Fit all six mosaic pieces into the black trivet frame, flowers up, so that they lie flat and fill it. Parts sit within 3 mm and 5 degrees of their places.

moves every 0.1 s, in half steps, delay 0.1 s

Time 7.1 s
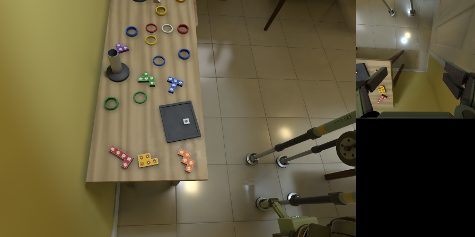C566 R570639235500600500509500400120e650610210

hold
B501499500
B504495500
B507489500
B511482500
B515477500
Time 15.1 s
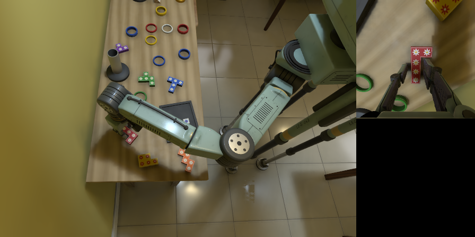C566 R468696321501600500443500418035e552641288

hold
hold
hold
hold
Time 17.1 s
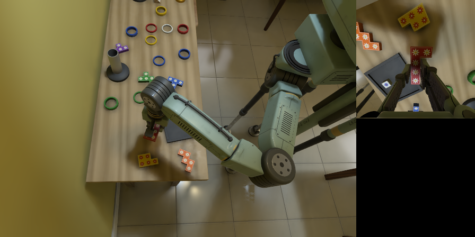C566 R500684319499600499407500535022e577638273

R572514496499580498500e563496480
R566518496500578500500e554516485
R554522497502574499500e550524485
R543518496500570497500
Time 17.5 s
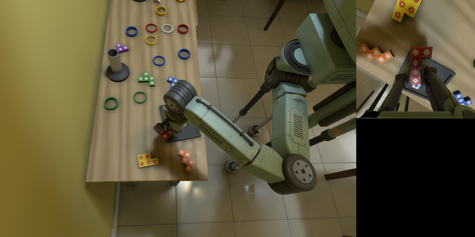C566 R513686318500600499435501576022e590639269

R529514497500552497500
R517508499500532500500
R510504500500516500500
hold
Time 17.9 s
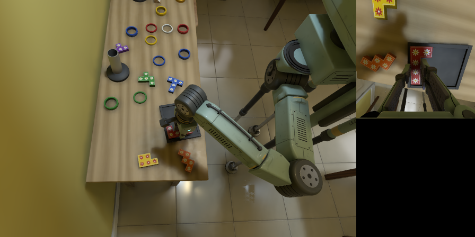C566 R522690318500600500475500597022e596643268

hold
hold
hold
R500504500
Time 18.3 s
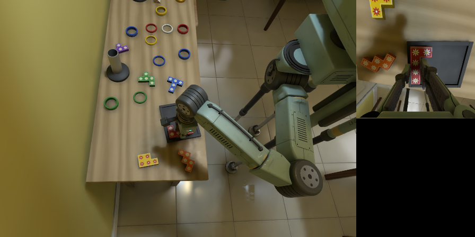C566 R522690318500600499477501597022e596643268

R500508500
R500510500
R500510500
R500510500
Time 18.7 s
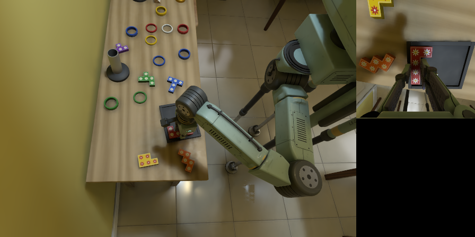C566 R522691318500600500477500597022e596644268

R500512500
R500512500
R500510500
hold
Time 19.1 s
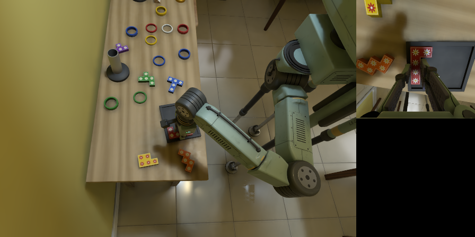C566 R522694318500600499477501597022e596645268

hold
hold
R500500500500500500510
R500500500500500500507
hold
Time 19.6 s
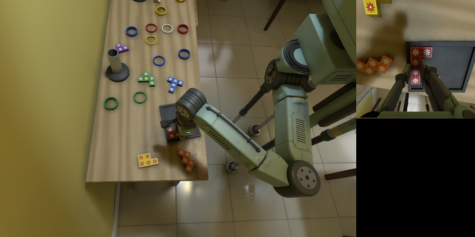C566 R522694318500600499477501597024e596645268

hold
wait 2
R499486498
R493470495500500500533
R479456484e490468503
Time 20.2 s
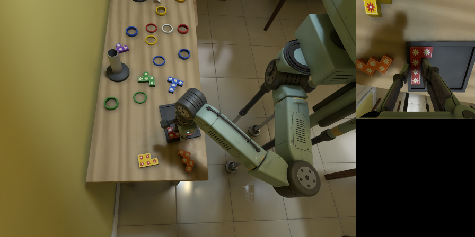C566 R522693318500600500477500597030e596645268

R461452470e487444506
R438466455e475444510
R421484440500502500500e463466512
R415498435
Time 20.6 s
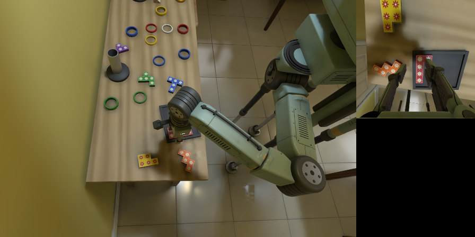C566 R514685312500600499477501597049e593636269

R414504431
R419516437
R425526442e453510515
R442528457500502503500
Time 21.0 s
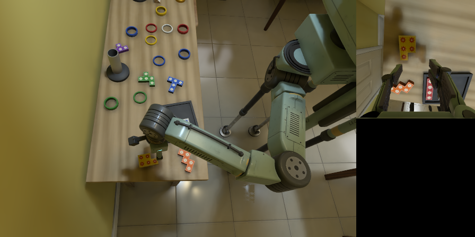C566 R497685298501600500478500598063e582636272

R463520470
R483512485
hold
hold
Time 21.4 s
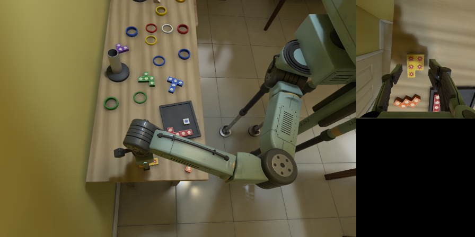C566 R489690291500600501479499598063e577638274

hold
R500512500
R498524501
R500530500
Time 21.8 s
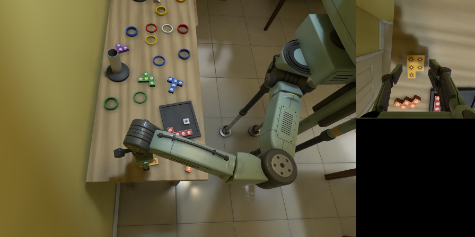C566 R488690291500600500479500598063e577639273

R500528500500500500474
R500520500
R500512500
hold
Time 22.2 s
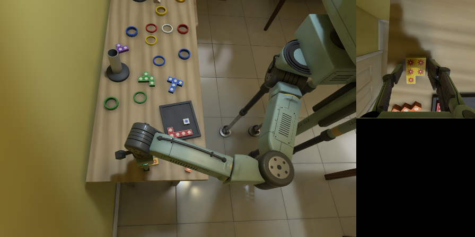C566 R488696291500600500479500598057e577642273

hold
hold
hold
hold
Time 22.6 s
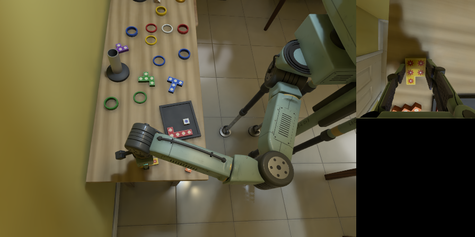C566 R488696291500600500479500598047e577642273

R500490500
R501478502500498500500e498484501
R506460508500492500500e501470502
R514448517500482500500
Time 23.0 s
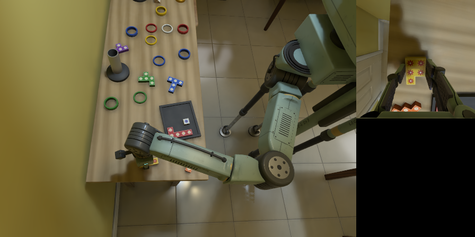C566 R488694291500600500478500598047e577641273

R529448533500464500500
R542460549500450500500
R553478565502438499500e528478493
R563492578502432499500e526480494
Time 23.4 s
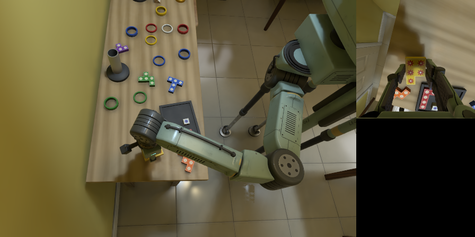C566 R494685298499600500457500590047e580635273

R567500580502430499500e526484494
R569500583502428499500e525482496
R568500581503430497500e520476499
R566504583502428499500
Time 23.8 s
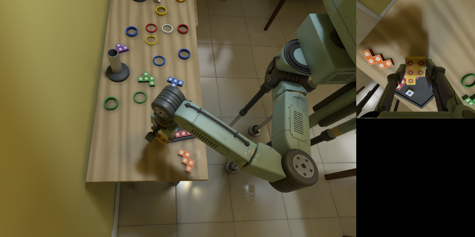C566 R507684314499600499419500559047e586631271

R566510583502428499500
R565516581502430499500e501480504
R559522573502434499500e498480504
R549524561502440499500e495478507
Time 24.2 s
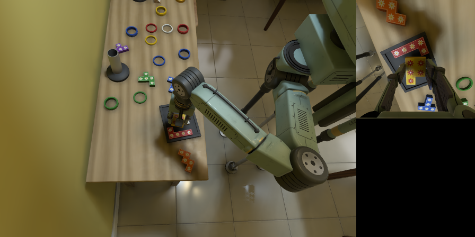C566 R520686331499600499401499512047e588627272

R534520542502456499500
R520512525502472499500
R510506512
hold
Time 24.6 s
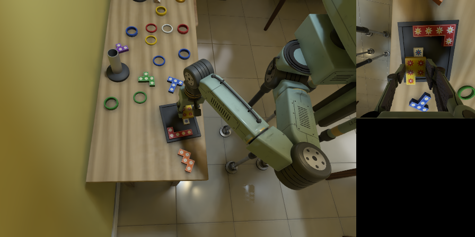C566 R528690340500600499402500479047e587623273

hold
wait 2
R498502501
R498506501
R498510501
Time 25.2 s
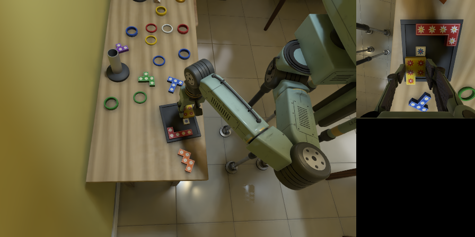C566 R528690341500600499403500478047e587623273

R500512500
R500512500
R500512500
R500510500
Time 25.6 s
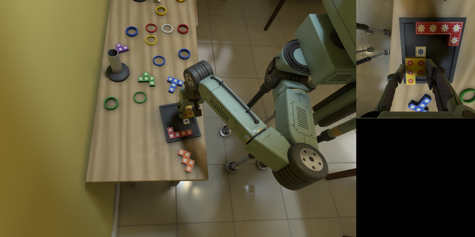C566 R528693341500600500403500478047e587625273

R500508500500498500500
hold
hold
hold
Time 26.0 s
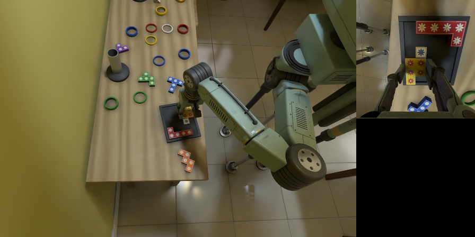C566 R528694341500600500403500477047e586625273

R500500500500500500510
R500500500500500500507
hold
hold
hold
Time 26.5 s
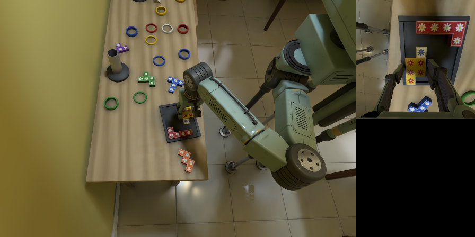C566 R528694341500600499403500477054e586625273

hold
R500494500
R500488500
R493478508500498500500
R482470519500494500509e477476513
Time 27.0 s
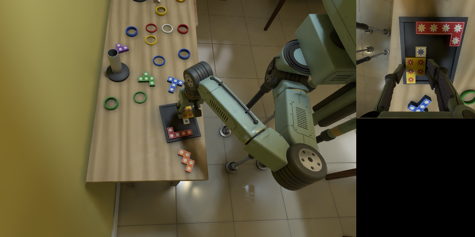C566 R528693341500600499403500477054e586625273

R463466543500484500500e447466527
R446468564500474500500
R434476581500464500500
R431484589501456502500e395492561
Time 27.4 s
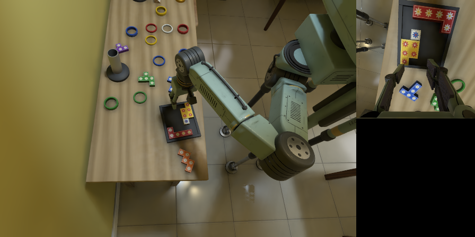C566 R520686351500600499407500464054e576619278

R430492595501448502500e395508564
R430498598501440502500
R430500598500436500500
R432500594501436502500e418504584
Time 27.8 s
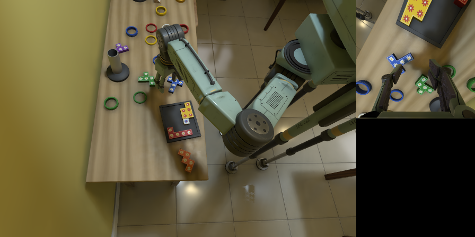C566 R507684368501600500424500435063e554619292

R430500592501436502500e423520583
R429502590501436502500
R426502593500436503500
R425502591500436503500
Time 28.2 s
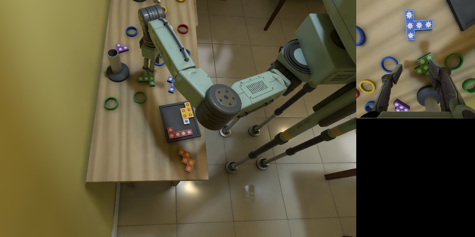C566 R490684389501600500465500406063e538621310

R421504590500436503500e453504604
R417510582501438502500e460508604
R413514577501442502500e466516607
R409516576500446503500
